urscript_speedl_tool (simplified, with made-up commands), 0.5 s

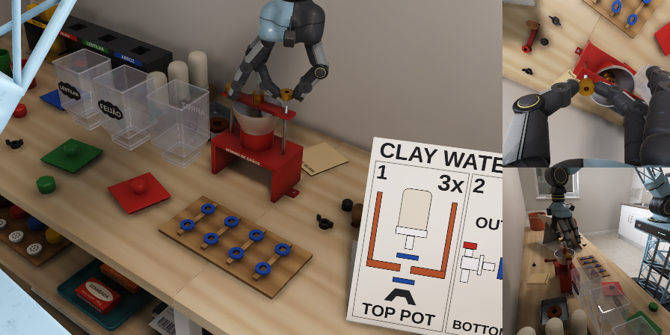R 79 487 913, 0 100 0, -99 0 16, 21, tips 0 -23 175, 30 98 176, 0 22 177, -30 94 176. Camera 728, 1 59 80, 100 -2 0

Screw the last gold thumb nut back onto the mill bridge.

speedl(in_tool([0.002, -0.001, 0.009, 0.00, 0.00, 0.00]), a=5)
rq_move(244)
set_thumb([0.000, 0.000, 0.000])
set_index([0.000, 0.000, 0.000])
set_middle([0.000, 0.000, 0.000])
set_ring([0.000, 0.000, 0.000])
